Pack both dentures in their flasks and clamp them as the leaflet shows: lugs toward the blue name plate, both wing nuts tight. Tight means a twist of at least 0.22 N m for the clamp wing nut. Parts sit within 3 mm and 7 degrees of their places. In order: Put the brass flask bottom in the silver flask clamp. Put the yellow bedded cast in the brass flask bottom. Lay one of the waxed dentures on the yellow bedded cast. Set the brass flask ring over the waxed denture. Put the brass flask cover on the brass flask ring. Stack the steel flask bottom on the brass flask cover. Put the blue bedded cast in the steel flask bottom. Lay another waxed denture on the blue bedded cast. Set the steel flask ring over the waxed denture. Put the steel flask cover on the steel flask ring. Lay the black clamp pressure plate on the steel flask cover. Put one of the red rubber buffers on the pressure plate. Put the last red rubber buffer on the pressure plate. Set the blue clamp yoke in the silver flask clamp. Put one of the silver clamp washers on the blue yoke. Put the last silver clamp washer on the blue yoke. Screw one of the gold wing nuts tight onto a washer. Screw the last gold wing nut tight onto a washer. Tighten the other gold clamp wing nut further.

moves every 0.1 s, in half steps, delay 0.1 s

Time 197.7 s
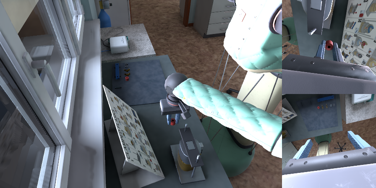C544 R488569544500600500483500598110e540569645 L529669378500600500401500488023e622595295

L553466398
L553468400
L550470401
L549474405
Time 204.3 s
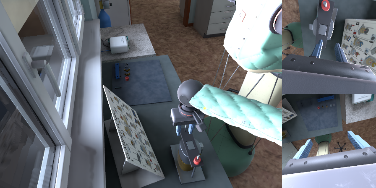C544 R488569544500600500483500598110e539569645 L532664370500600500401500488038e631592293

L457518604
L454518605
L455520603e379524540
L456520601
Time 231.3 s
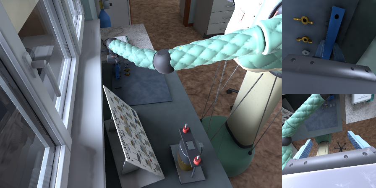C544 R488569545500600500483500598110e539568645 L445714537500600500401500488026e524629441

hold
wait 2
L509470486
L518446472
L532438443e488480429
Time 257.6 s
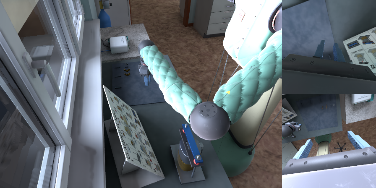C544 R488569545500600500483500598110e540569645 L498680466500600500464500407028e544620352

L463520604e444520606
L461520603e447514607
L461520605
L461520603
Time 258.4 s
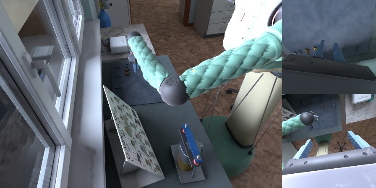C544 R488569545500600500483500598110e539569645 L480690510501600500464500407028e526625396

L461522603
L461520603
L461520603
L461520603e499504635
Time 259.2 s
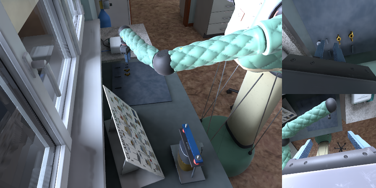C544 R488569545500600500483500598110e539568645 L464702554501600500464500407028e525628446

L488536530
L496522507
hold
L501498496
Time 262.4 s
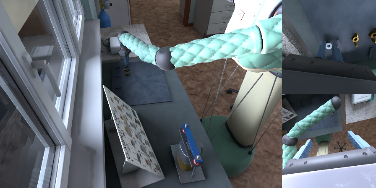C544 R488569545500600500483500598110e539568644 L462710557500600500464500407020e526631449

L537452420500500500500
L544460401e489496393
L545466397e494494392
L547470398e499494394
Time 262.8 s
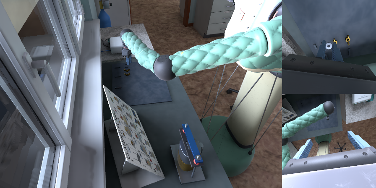C544 R488569544500600500483500598110e539568645 L470701539499600500464500407020e524629425

L549474398
L547472398
L547474398
L548472396e518492401
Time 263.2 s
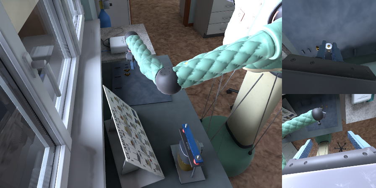C544 R488569545500600500483500598110e539568645 L479696518499600500464500407020e526629401

L548472396e520486401
L548470396
L548472396
L547472398
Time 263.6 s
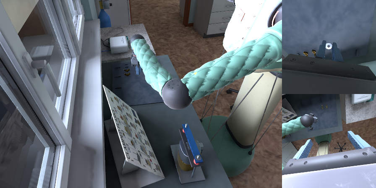C544 R488569545500600500483500598110e539569645 L488691497499600500464500407020e532626378

L547472398e537486407
L547474398e541484408
L546472393e546480406
L547472398e549480411
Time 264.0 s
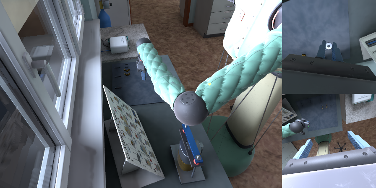C544 R488569545500600500483500598110e540569645 L497686479499600500464500407020e539623363

L546472395
L545472397
L547472398
L547472398
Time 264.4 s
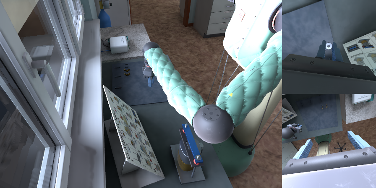C544 R488569545500600500483500598110e540569645 L507680455499600500464500407020e555617338

L547472398e572472418
L545472397
L545472397
L547474398
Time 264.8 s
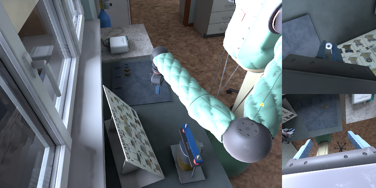C544 R488569545500600500483500598110e540569646 L516675434499600500464500407020e572612321

L547472398
L547472398e593468436
L546472395e599462438
L545472397
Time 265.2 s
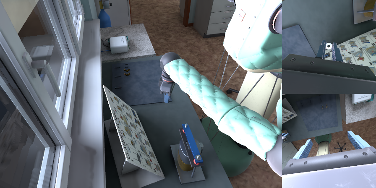C544 R488569545500600500483500598110e540569646 L526669413499600500464500407020e593605306

L545472397
L546474399
L547472398
L544478405
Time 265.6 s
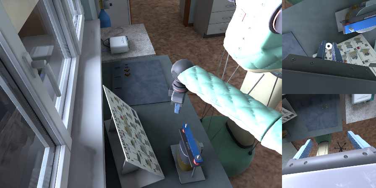C544 R488569544500600500483500598110e540569646 L534665395499600500464500407020e611600298

L540488412
L527506437
L516520465
L506518487
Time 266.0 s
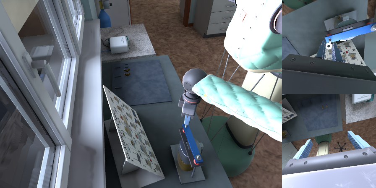C544 R489569544500600500483500598110e540569646 L541664379500600500464500407020e632595293

hold
hold
hold
hold
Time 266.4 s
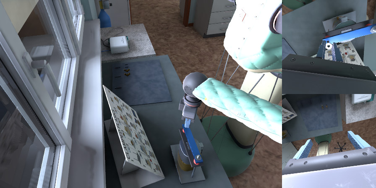C544 R488569544500600500483500598110e540569645 L541666378500600500464500407020e634596293

hold
L501498503
hold
hold
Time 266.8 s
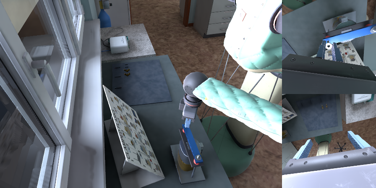C544 R488569544500600500483500598110e540569645 L541666378500600500464500407020e633596293

hold
hold
L503498503
L505502504
L503506503
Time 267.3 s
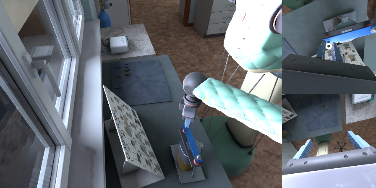C544 R488569544500600500483500598110e540569645 L541666379500600500464500407020e633596293

L502510501
L502510501
L502506501
hold
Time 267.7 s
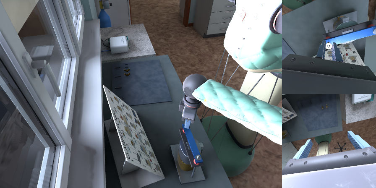C544 R488569544500600500483500598110e540569645 L541669379500600500464500407020e633597293

hold
hold
L504508501e487498502
L504516501
L504516501
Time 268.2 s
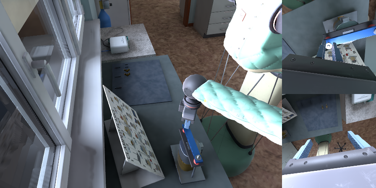C544 R488569544500600500483500598110e540569646 L541670379499600500464500407020e633596293

L502512501
hold
hold
hold
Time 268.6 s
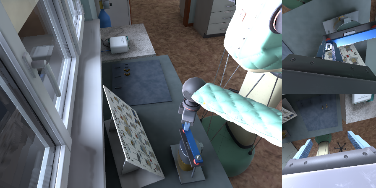C544 R488569544500600500483500598110e540569645 L541672379500600500464500407020e632597293

L503498499500500500515
L503498499500500500511
hold
L504498501
hold
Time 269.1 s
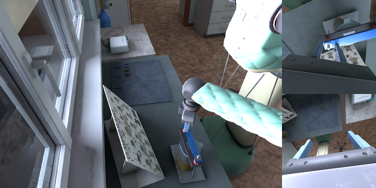C544 R488569544500600500483500598110e540569645 L541672379500600500464500407031e633597293

hold
L502494501
L502488501
L501470503
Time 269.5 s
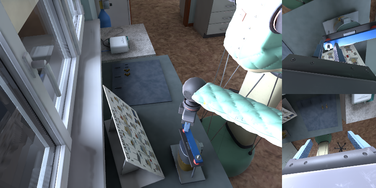C544 R488569544500600500483500598110e540569645 L541672379500600500464500407031e633597293

L498450506500498500500
L494446519500496500500
L484458535500496500500
L472482558500494500500
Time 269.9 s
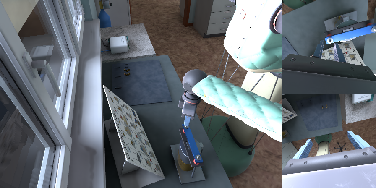C544 R488569544500600500483500598110e540569646 L540663382500600500466500406031e629595294

L461504580500492500500
L454518594500492500500e376528537
L452522600500492500500
L452520600500492500500
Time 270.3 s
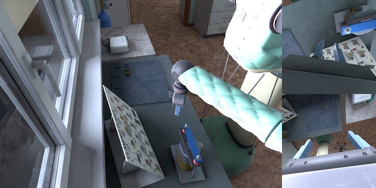C544 R488569544500600500483500598110e540569645 L530665400500600500471500404031e607600300

L454522601500492500500
L455522597499492502500e387534561
L452524598501490503500e391534567
L451522597501490503500e396532571
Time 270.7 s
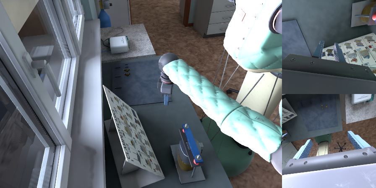C544 R488569544500600500483500598110e540569646 L520671420500600500477500403031e584607312

L450524599500492500500e396534579
L453524596500492500500e406532578
L452524598502492501500e411532582
L453522596501490503500
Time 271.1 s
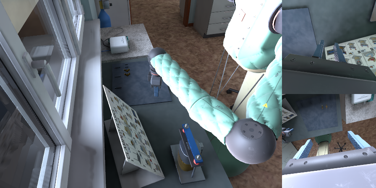C544 R488569545500600500483500598110e540569646 L509676441500600500484500401031e564613328

L453524596499490502500
L453524596500492500500
L453522596502492501500e431524593
L454522594501492503500
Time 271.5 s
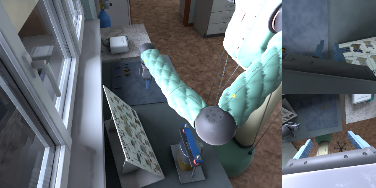C544 R488569545500600500483500598110e540569645 L498682461501600500490500400031e549619346

L453522596501492503500
L452524598502490501500
L451522595501490503500
L452522594499492502500e452518606
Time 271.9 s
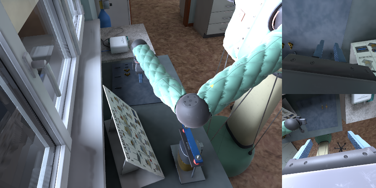C544 R488569545500600500483500598110e540569645 L488687481500600500497500400031e538624365

L451522597499492502500e455516609
L451522595502492501500e461518609
L453524596502490501500e466520615
L453522596501490503500
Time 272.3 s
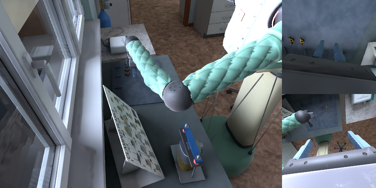C544 R488569545500600500483500598110e540569645 L477693501501600500503500400031e530627386

L453522596501492503500
L453526590501492503500
L456530587499492502500
L466536569499492502500e494516601
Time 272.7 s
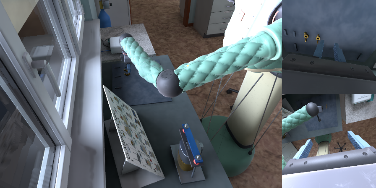C544 R488569545500600500483500598110e539568645 L467699521500600499509499400031e526630409

L480538542e500516570
L489530515501496503500e503516541
L497514501
L501500496502500501500
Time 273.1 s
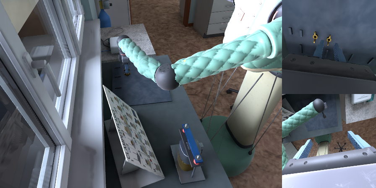C544 R488569545500600500483500598110e539568645 L464705527500600500512500401031e525632417

hold
hold
L502522501
L501544498
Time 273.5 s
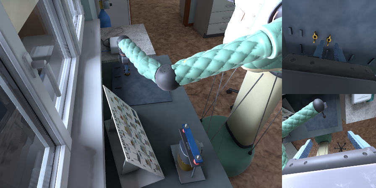C544 R488569545500600500483500598110e539568645 L464707527500600500512500401031e526633417

L503550499500498500500
L503538499
L503520499
hold
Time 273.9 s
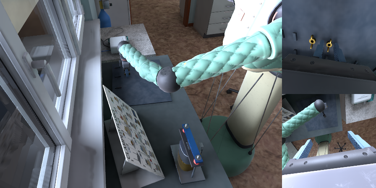C544 R488569545500600500483500598110e539568645 L464716526500600500513500401031e528638419

hold
L503496499
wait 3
L501496496
hold
